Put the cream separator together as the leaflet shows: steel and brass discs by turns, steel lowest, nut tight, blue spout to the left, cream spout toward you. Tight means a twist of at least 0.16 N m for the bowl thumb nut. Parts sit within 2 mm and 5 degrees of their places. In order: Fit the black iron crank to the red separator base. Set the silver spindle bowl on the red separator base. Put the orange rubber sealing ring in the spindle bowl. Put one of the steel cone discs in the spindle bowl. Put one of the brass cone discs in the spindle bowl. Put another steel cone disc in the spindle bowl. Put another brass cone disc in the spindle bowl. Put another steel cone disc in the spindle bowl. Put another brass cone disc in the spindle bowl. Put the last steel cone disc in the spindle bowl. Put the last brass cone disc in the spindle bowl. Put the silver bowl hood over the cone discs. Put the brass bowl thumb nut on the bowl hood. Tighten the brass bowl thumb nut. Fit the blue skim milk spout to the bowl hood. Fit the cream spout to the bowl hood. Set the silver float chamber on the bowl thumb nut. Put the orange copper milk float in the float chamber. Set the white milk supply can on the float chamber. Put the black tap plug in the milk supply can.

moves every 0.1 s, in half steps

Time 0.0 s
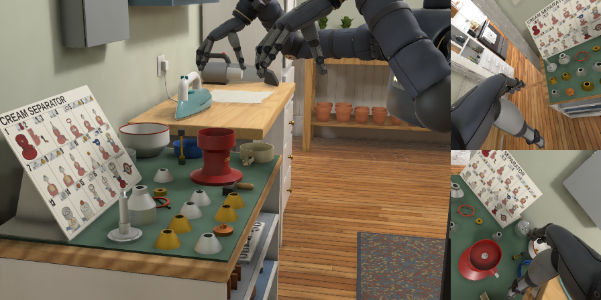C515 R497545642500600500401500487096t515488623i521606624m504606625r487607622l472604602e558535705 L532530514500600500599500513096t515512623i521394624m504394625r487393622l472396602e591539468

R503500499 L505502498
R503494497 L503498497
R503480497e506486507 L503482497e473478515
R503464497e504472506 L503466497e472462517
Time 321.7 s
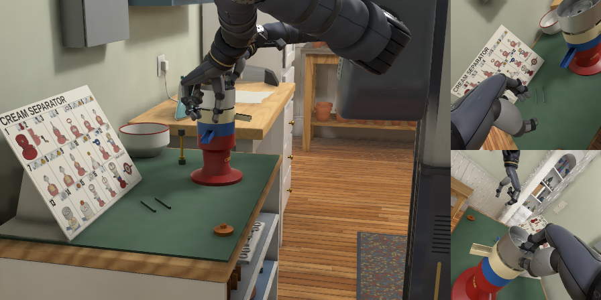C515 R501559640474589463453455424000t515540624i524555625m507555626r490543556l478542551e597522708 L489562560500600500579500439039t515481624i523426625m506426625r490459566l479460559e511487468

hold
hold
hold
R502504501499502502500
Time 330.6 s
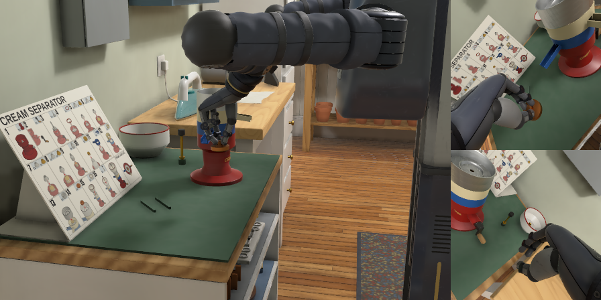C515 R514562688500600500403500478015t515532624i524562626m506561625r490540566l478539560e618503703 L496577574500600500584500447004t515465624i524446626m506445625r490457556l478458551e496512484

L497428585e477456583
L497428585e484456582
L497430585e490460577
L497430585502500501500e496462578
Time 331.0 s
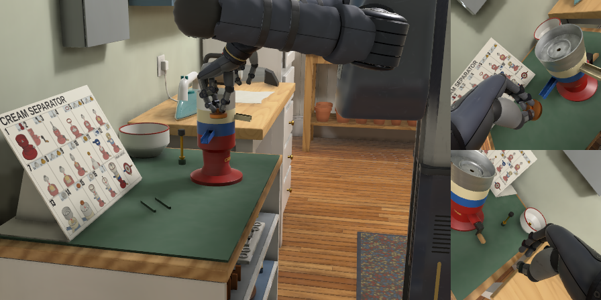C515 R514562688500600500403500478015t515532624i524562626m506561625r490540566l478539560e618503703 L495561592500600500584500446004t515465624i524446626m506445625r490457556l478458551e492501503

L497432585
L498438589
L498452595
L496478599
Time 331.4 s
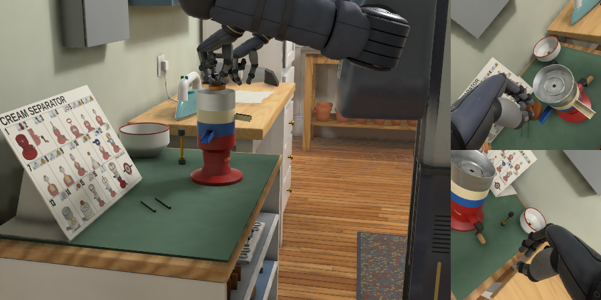C515 R514562688500600500403500478015t515532624i524562626m506561625r490540566l478539560e618503703 L495549609500600500585500447004t515465624i524446626m506445625r490457556l478458551e493495521

L497504597e510510590
L497532574e508518567
L498548544
L500548517
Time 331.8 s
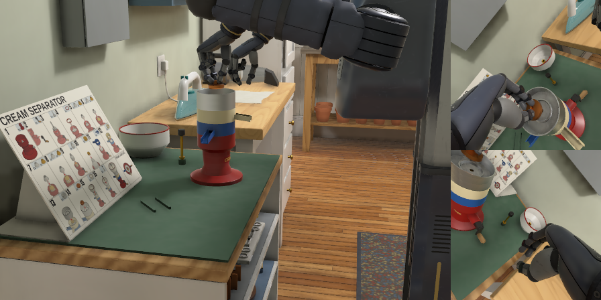C515 R514562689500600500403500478015t515532624i524562626m506561625r490540566l478539560e618503703 L493552628500600500584500447004t515465624i524446626m506445625r490457556l478458551e495497536

L502536501
L503520497
hold
hold
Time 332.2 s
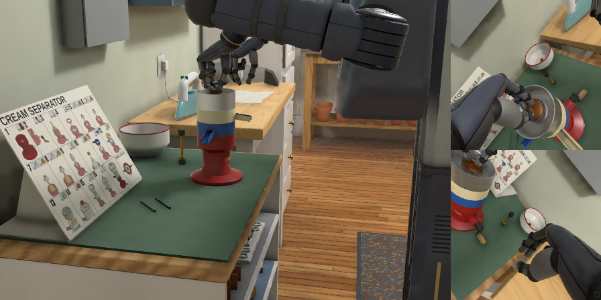C515 R514562688500600500403500478015t515532624i524562626m506561625r490540566l478539560e618503703 L493557629500600500585500447004t515465624i524446626m506445625r490457556l478458551e494500537

L504502500501500503500
L504502500502500507500
L504506500503500508500
L504510500503500508500
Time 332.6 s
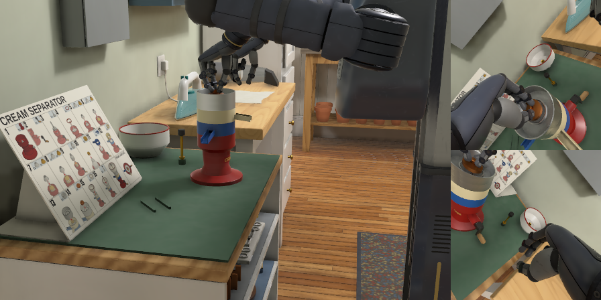C515 R514562688500600500403500478015t515532624i524562626m506561625r490540566l478539560e618503703 L494558629496600502584504447004t515465624i524446626m506445625r490457556l478458551e494500537

L504514500
L504514500
Lt501488496i498508497l500500499
L503504499
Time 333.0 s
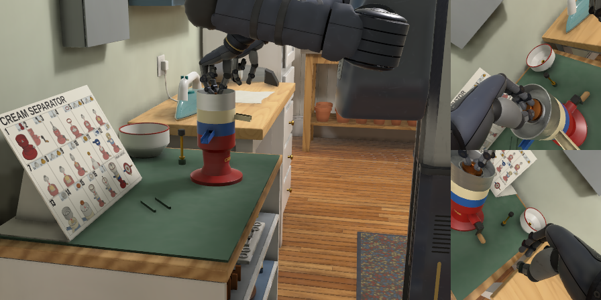C515 R514562688500600500403500478015t515532624i524562626m506561625r490540566l478539560e618503703 L494560629494600502584506447004t515465624i524446626m506445625r490457556l478458551e494501537

hold
Lt500491497i499506498m500504498
Lt500497499i500502499m500501499
Lt500501500i500499500m500499500
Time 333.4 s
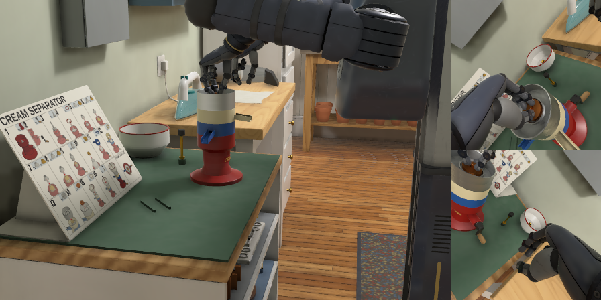C515 R514562688500600500403500478015t515532624i524562626m506561625r490540566l478539560e618503703 L494560629494600502584506447005t515465624i525446626m506444625r490457556l478458551e494501537

Lt500502500i500497500m500498500
Lt500503500i500497500m500497500
Lt500504500i500496500m500496500
Lt500509500i499489499m500491500r500502504l501502502
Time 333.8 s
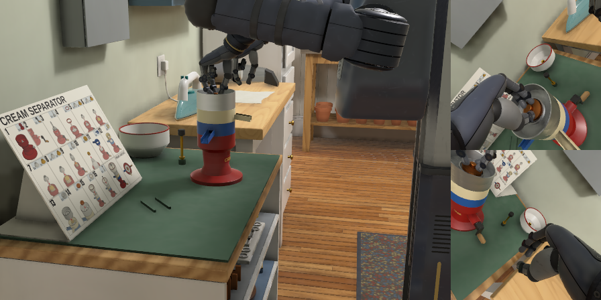C515 R514562688500600500403500478015t515532624i524562626m506561625r490540566l478539560e618503703 L494560629494600502584506447012t514469624i525442626m506441625r490457556l478458551e494501537

Lt501507500i499491499r500501503l501502505
Lt501503500r500502507l501501504
Lt500499500i500499500r500500504l501501506
Lt500498500r500500504
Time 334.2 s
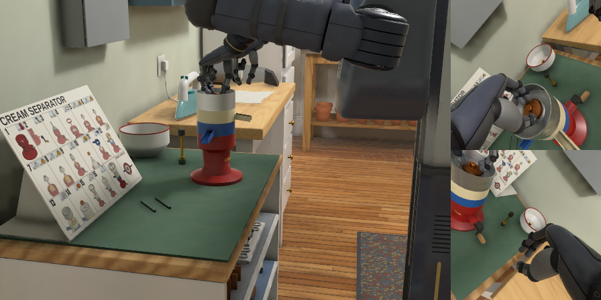C515 R514562688500600500403500478015t515532624i524562626m506561625r490540566l478539560e618503703 L494560629494600502584506447025t515473624i524434625m506434625r490459562l479460556e494501537

Lr500500502l500501504
Lr500500502l500500502
hold
Lr500500501
Lt500496500i500504500m500504500r500501502
Lt500495500m500505500
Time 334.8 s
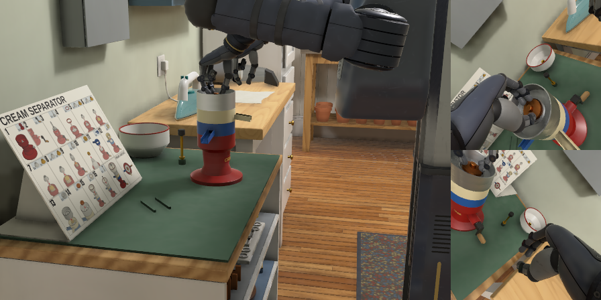C515 R514562688500600500403500478015t515532624i524562626m506561625r490540566l478539560e618503703 L494560629494600502584506447020t515471624i524436625m506436625r490459566l478461559e494501537

Li500505500
Lt500496500i500505500m501505500
Lt500496500i500505500m501505500
Lt500496500i500505500m500505500
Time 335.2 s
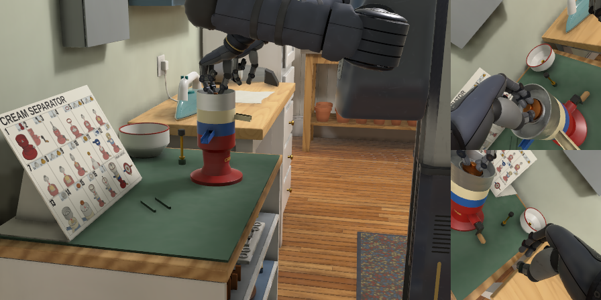C515 R514562688500600500403500478015t515532624i524562626m506561625r490540566l478539560e618503703 L494560629494600502584506447009t515466624i524442625m507441626r490460566l478461559e494501537

Lt500496500i500505500m500505500
Lt500499500i500505500m500500499
Lt500496498i499502499m500502498r500500499
Lt500491497i499502498m499504498r500500497l501500498
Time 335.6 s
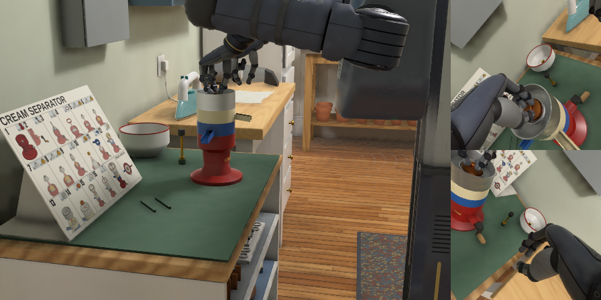C515 R514562688500600500403500478015t515532624i524562626m506561625r490540566l478539560e618503703 L494560629494600502584506447007t515465624i524445626m507442625r490460566l478461559e494501537

Lt501489496i499503498m499505498
Lt501492498i499503499m500504499r500500497l501500497
Lr500500497l501500497
hold
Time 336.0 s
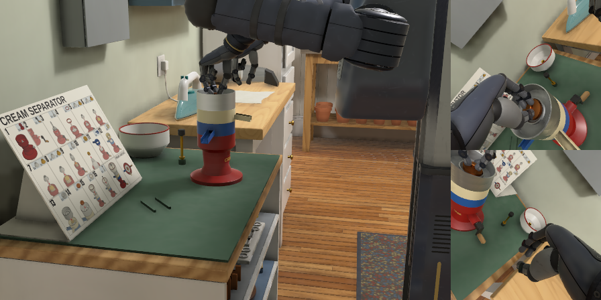C515 R514562688500600500403500478015t515532624i524562626m506561625r490540566l478539560e618503703 L494560629494600502584506447005t515464624i524444625m506443625r490460562l479461556e494501537

Lr500500497l501500498
Lt500492498m499505498r500500497l500500498
Li499504498l500500498
Lt500492497r500499497l500499498
L503498499l500499498
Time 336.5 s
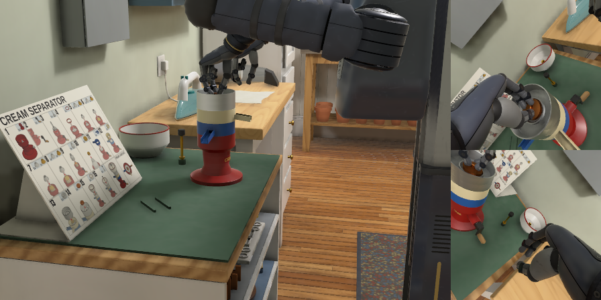C515 R514562688500600500403500478015t515532624i524562626m506561625r490540566l478539560e618503703 L494560629494600502584506447005t515464624i524444625m506443625r490460559l479461553e494501537

L503492499t500491497
L502490501r500499499l500499499
L502490501r500499499
hold
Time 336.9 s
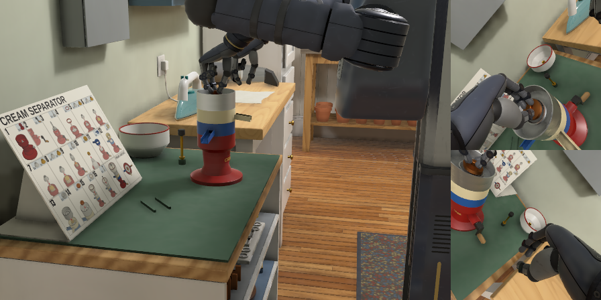C515 R514562688500600500403500478015t515532624i524562626m506561625r490540566l478539560e618503703 L494558629494600502584506447005t515464624i524444625m506443625r490459557l478459552e494500537

L503498499i499504499r500499499l500499499
Lm500505498
Lt500490497r499499499
Li499505498
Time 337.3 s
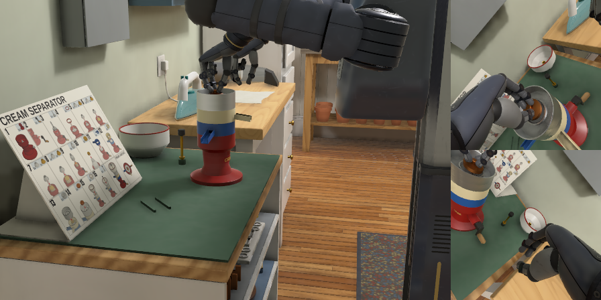C515 R514562688500600500403500478015t515532624i524562626m506561625r490540566l478539560e618503703 L493558629494600502584506447005t515464624i524444625m506443625r490458556l478458551e494500537

L503504497499500502500
L505508498499500504500e496516499
L505512498499500504500e495530502
L504514500e494534500
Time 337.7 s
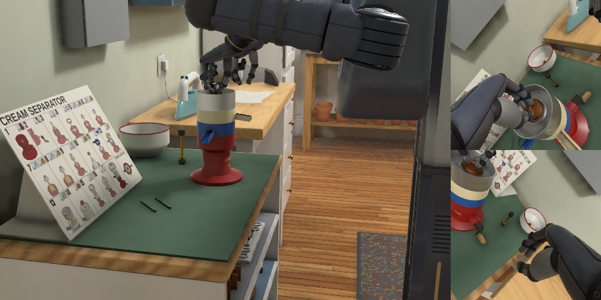C515 R514562688500600500403500478015t515532624i524562626m506561625r490540566l478539560e618503703 L494559629493600502584507447005t515464624i524445625m506443625r489458556l478458551e494502538

L503510499
hold
hold
Lt500493498i499503499m500504498
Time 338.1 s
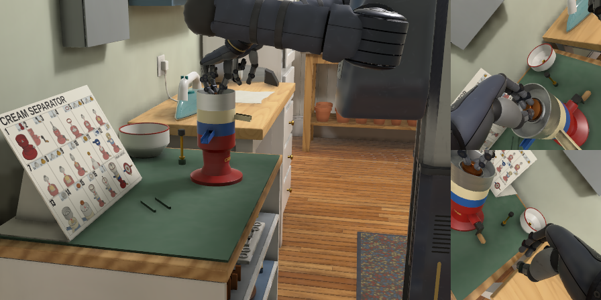C515 R514562688500600500403500478015t515532624i524562626m506561625r490540566l478539560e618503703 L494560629493600502584507447005t515463624i524444625m506443625r489458556l478458551e494504538

Lt500498499i500501499m500501499
Lt500501500i500499500m500499500
Lt500502500i500498500m500498500
Lt500503500i500497500m500497500
Lt500505500i500496500m500496500
